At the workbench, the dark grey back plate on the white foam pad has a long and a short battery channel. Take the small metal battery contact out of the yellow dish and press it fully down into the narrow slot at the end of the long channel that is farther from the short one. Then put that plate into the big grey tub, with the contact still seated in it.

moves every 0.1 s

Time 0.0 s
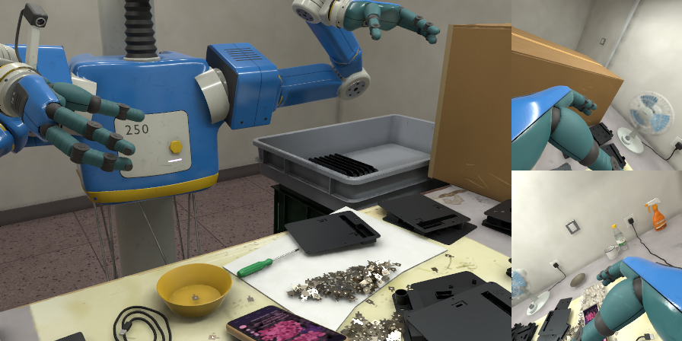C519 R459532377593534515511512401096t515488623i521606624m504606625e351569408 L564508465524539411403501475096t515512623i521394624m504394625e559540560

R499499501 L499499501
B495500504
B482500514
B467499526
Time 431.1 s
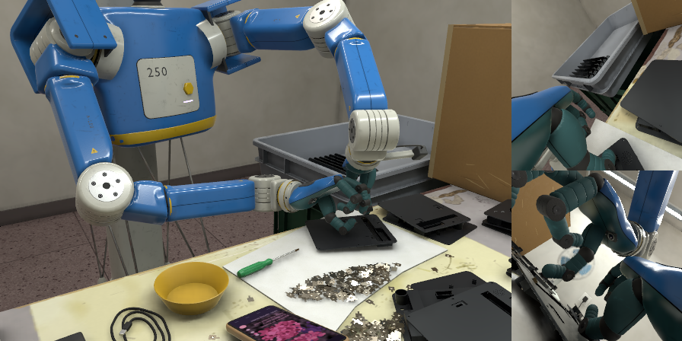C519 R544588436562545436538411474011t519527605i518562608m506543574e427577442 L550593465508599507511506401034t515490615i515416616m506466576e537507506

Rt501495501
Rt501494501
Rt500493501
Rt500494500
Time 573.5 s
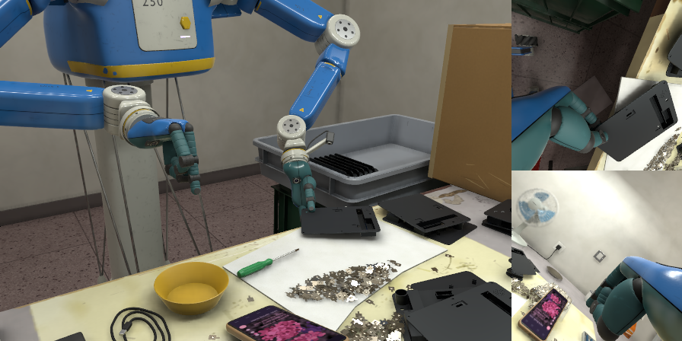C519 R473557400538575445543433439000t521544580i517546624m506543574e361525432 L526598469504508400493401491000t514459624i517448624m503448625e551515566

Lt505471486
Lt504472486
Li498518491
hold
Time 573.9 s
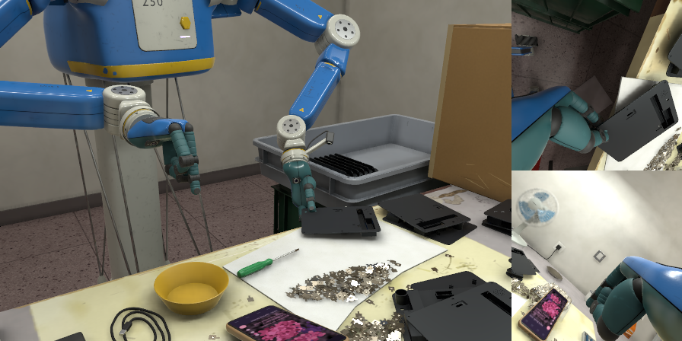C519 R473557400538575445543433439000t521544580i517546624m506543574e361525432 L526598469504509400493401491000t515460624i522449625m502449625e551515566

hold
L500494501
L500488501
L500484501
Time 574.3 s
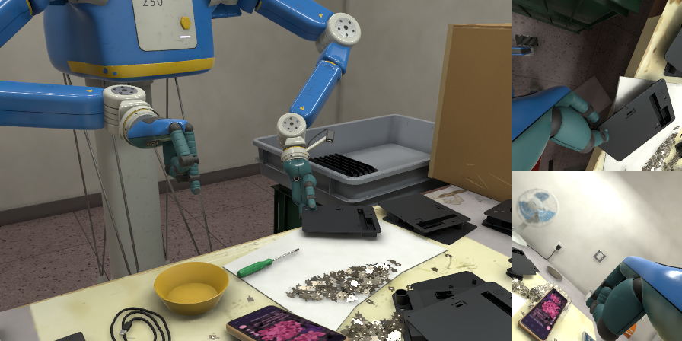C519 R473557400538575445543433439000t521544580i517546624m506543574e361525432 L526596469504509400493401491000t516460624i522449625m502450625e552514566

L499482501
L499481502
L499482502
L499482501
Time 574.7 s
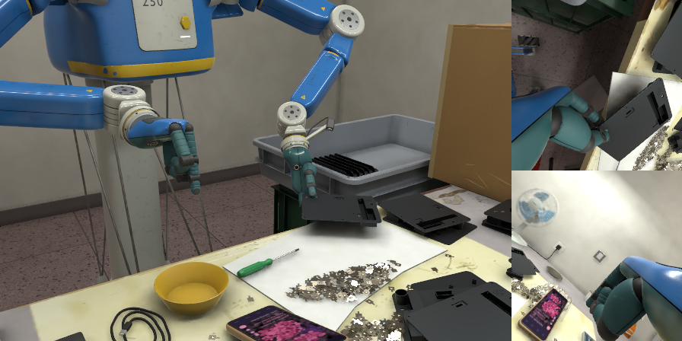C519 R473557400538575445543433439000t521544580i517546624m506543574e361525432 L525589469504509400493401491000t516460624i522449625m502450625e554509567

L499482501
L499483501t502471485
L499485502
L499487502
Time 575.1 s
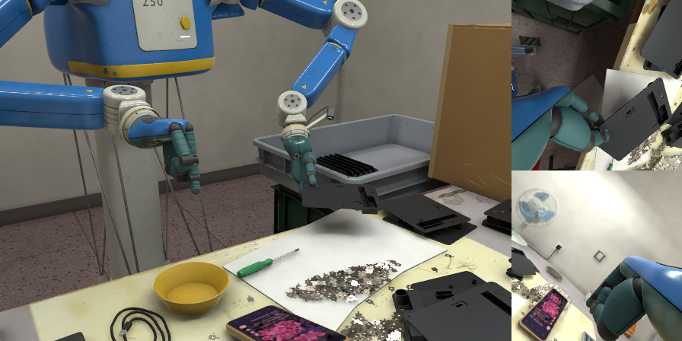C519 R473557400538575445543433439000t521544580i517546624m506543574e361525432 L525583470504509400493401491000t516460624i522449625m502450625e556504567

L499489501
hold
L500497501t501471485i497518490m503511493
hold
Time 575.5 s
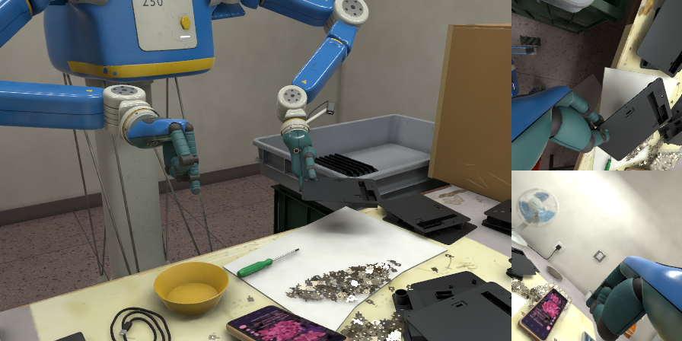C519 R473557400538575445543433439000t521544580i517546624m506543574e361525432 L525581470504509400493401491000t516460624i522449625m502450625e557503567

hold
hold
hold
hold
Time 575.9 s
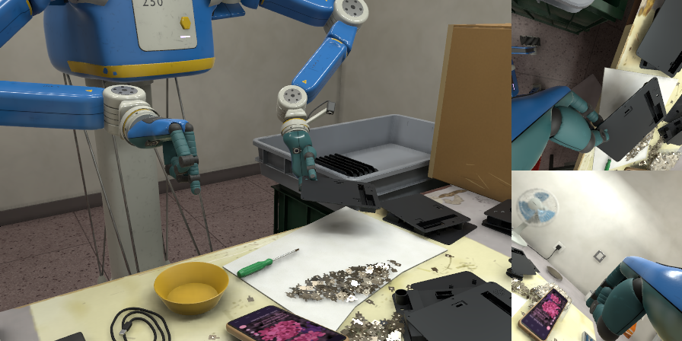C519 R473557400538575445543433439000t521544580i517546624m506543574e361525432 L525581470504509400493401491000t516460624i521448625m502450624e557503568

hold
hold
hold
hold
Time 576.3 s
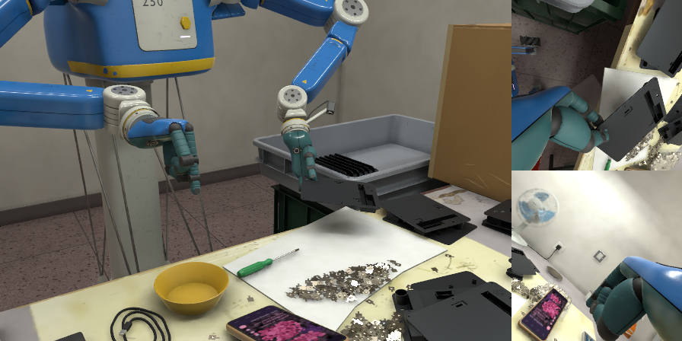C519 R473557400538575445543433439000t521544580i517546624m506543574e361525432 L525581470504509400493401491000t516460624i521448625m502450624e557503568

hold
hold
hold
hold
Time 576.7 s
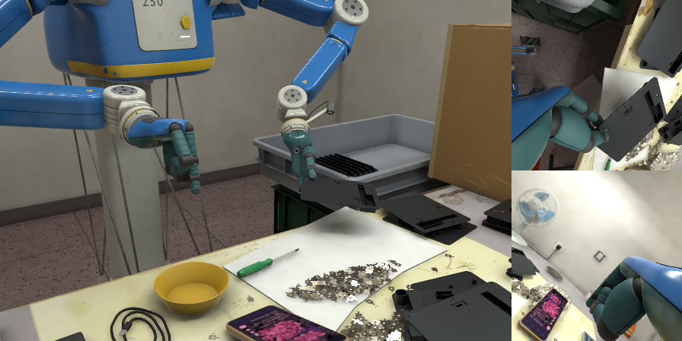C519 R473557400538575445543433439000t521544580i517546624m506543574e361525432 L525581470504509400493401491000t516460624i521448625m502450624e557503568

Lt500471485i498519490m503511493
hold
Lm502511494
Lm500509495
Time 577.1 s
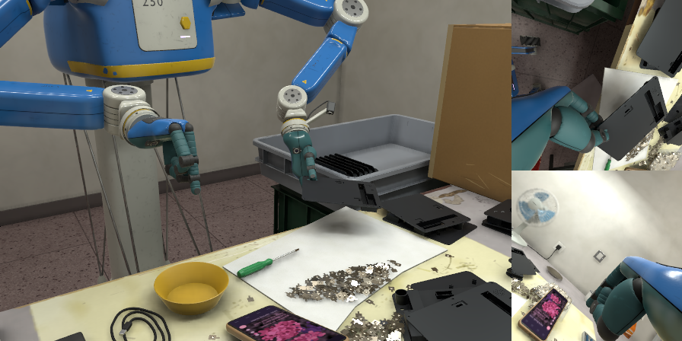C519 R473557400538575445543433439000t521544580i517546624m506543574e361525432 L525581470504509400493401491000t516460624i521448625m506450624e557503568

Lm499508496
hold
hold
hold
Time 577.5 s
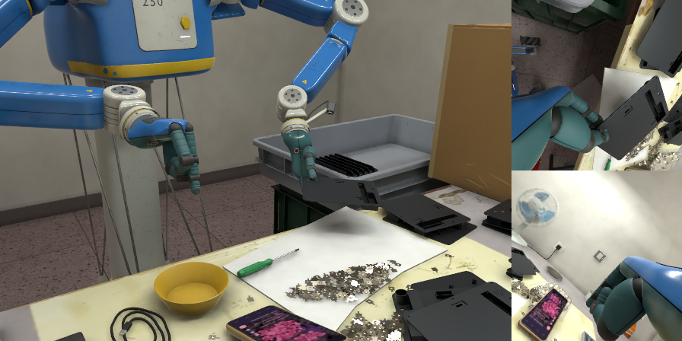C519 R473557400538575445543433439000t521544580i517546624m506543574e361525432 L525581470504509400493401491000t516459624i521448625m505449625e557503568

Lm500510494
hold
hold
hold
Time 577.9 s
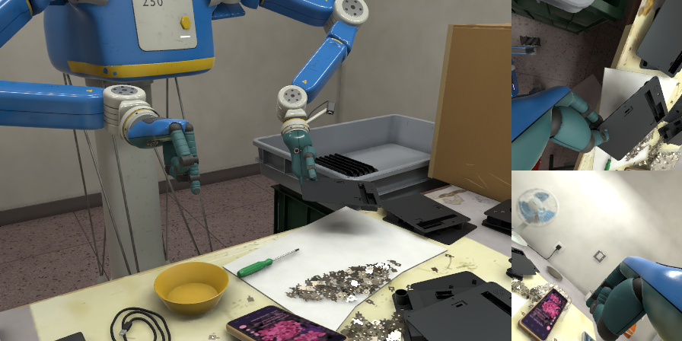C519 R473557400538575445543433439000t521544580i517546624m506543574e361525432 L525581470504509400493401491000t516459624i521448625m505450625e557503568

hold
hold
hold
hold
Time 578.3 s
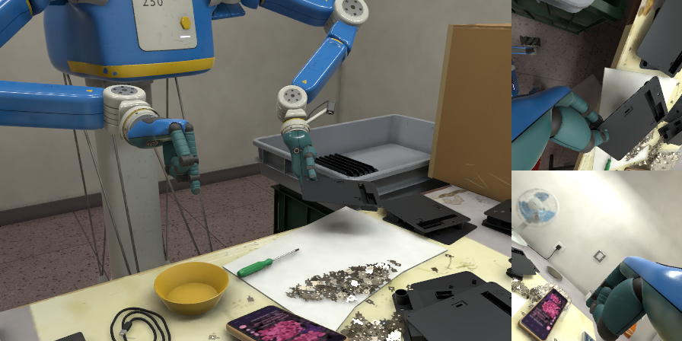C519 R473557400538575445543433439000t521544580i517546624m506543574e361525432 L525581470504509400493401491000t516459624i521448625m505450625e557503568

hold
hold
hold
hold
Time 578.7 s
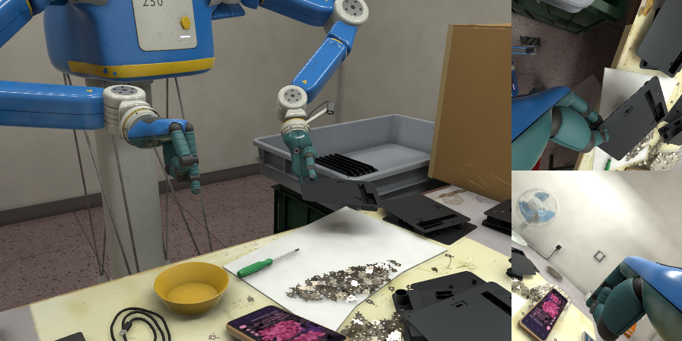C519 R473557400538575445543433439000t521544580i517546624m506543574e361525432 L525581470504509400493401491000t516459624i521448625m505450625e557503568

hold
hold
hold
hold
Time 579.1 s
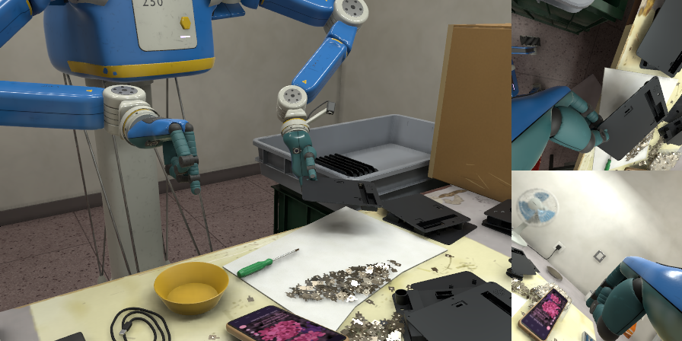C519 R473557400538575445543433439000t521544580i517546624m506543574e361525432 L525581470504509400493401491000t516459624i521448625m505450625e557503568

hold
hold
hold
hold
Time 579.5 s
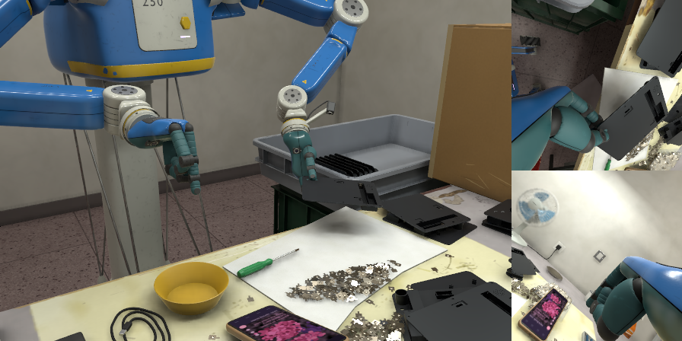C519 R473557400538575445543433439000t521544580i517546624m506543574e361525432 L525581470504509400493401491000t516459624i521448625m505450625e557503568

hold
hold
hold
hold
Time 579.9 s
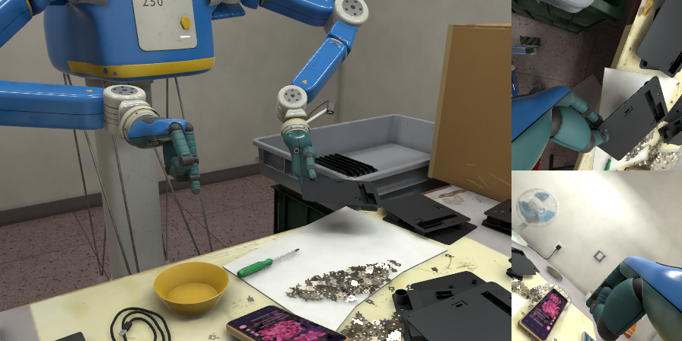C519 R473557400538575445543433439000t521544580i517546624m506543574e361525432 L525581470504509400493401491000t516459624i521448625m505450625e557503568

hold
hold
hold
hold
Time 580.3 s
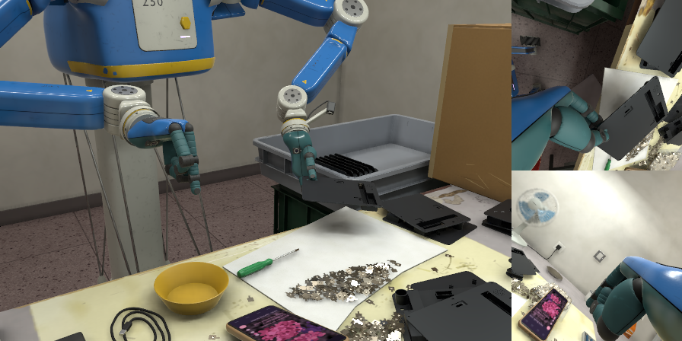C519 R473557400538575445543433439000t521544580i517546624m506543574e361525432 L525581470504509400493401491000t516459624i521448625m505450625e557503568

hold
hold
hold
hold
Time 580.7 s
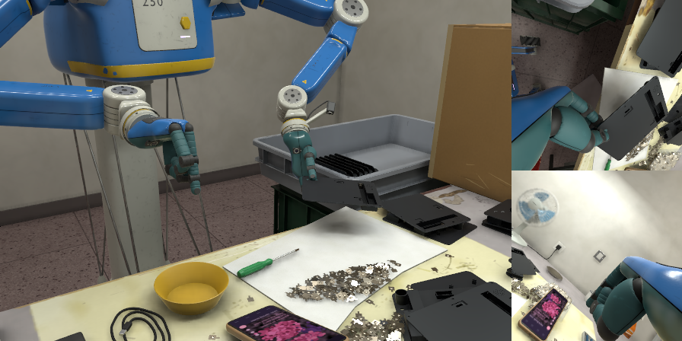C519 R473557400538575445543433439000t521544580i517546624m506543574e361525432 L525581470504509400493401491000t516459624i521448625m505450625e557503568

hold
hold
hold
Lt499471486
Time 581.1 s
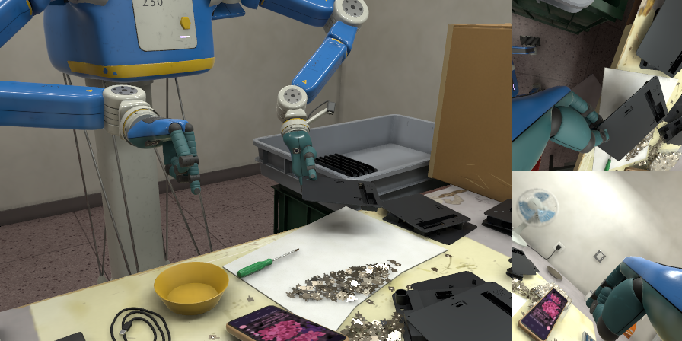C519 R473557400538575445543433439000t521544580i517546624m506543574e361525432 L525581470504509400493401491000t516459624i521448625m505450625e557503568

L500497503500498500500
L503493509501495500500
L505487517501491500500
L508482525501486500500
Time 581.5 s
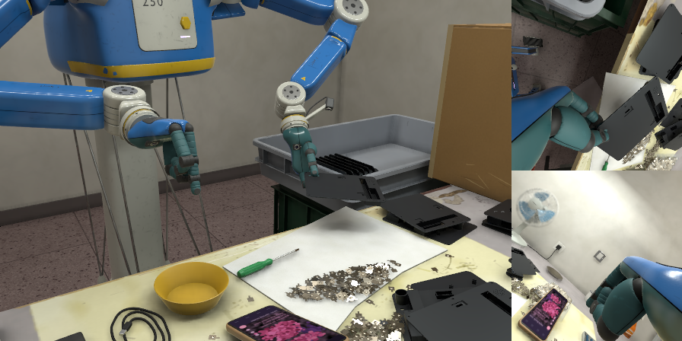C519 R473557400538575446543433439000t521544580i517546624m506543574e361525432 L527578473510510401493401490000t516460624i521448625m505450625e557501570

L510480531501482500500
L513480535501480500500
L514483537501479500500e499492519
L516488539501478501500
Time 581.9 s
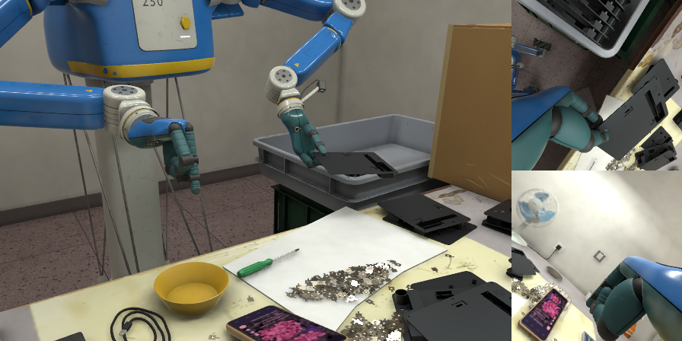C519 R473557400538575445543433439000t521544580i517546624m506543574e361525432 L532572485533512406497401486000t516460624i521448625m505450625e557498578

L517492538501478501500
L518496538501478501500
L519498539501478500500
L519499539501478500500
